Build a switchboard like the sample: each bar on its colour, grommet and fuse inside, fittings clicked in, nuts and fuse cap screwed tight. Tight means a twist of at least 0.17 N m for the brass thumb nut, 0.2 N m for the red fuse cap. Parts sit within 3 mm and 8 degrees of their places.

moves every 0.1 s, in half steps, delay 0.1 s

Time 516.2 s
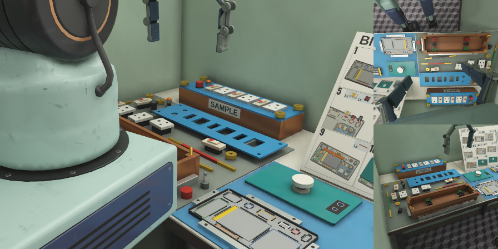C522 R499535444500600500416500555138e476418372

hold
B500501499
B500504498
B499509496
B498514493
B498518490
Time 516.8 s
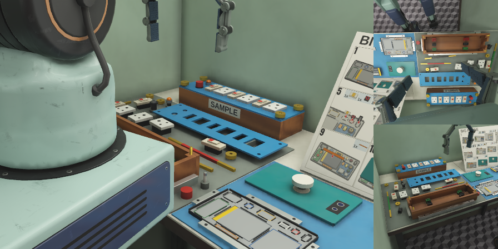C522 R498535444500600500417500555138e475418373

B498522488
B498525487
B498529485
B498532483
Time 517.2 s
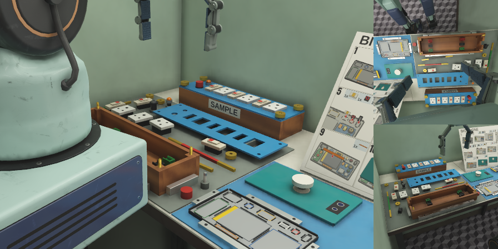C522 R493535447500600500419500558138e468418377

B497534482
B497535482
B497536481
B497537480
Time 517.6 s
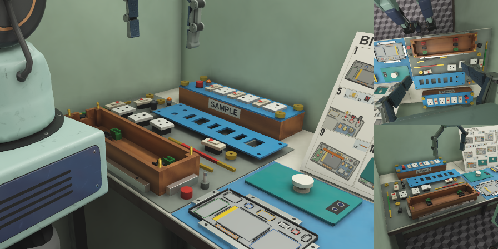C522 R486535453500600500422500562138e457418384

B497538480
B497537481
B497536481
B497535481
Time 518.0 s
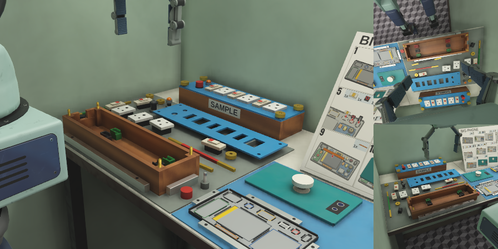C522 R478535459500600500426500567138e445418392

B497534482
B497531484
B498528485
B498524487
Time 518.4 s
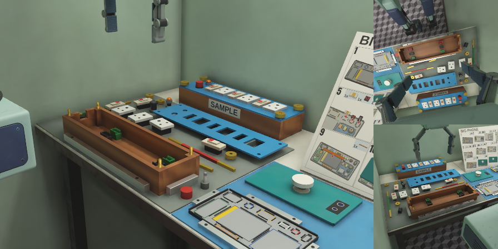C522 R471535465500600500429500571138e435418400

B498520489
B498516491
B499512494
B500508496
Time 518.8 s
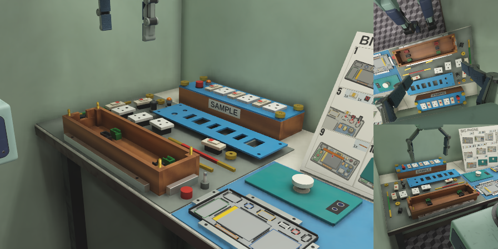C522 R468535469500600500432500573138e429418405

B500504498
hold
hold
hold
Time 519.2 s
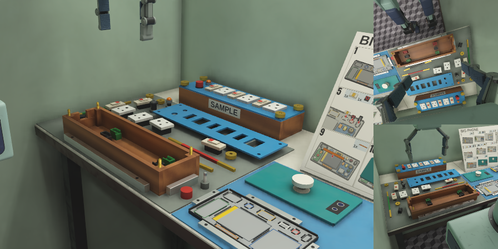C522 R467535470500600500433500574138e427418406

hold
R507502497500490500500
R517506493500476500500
R535526488500456500500
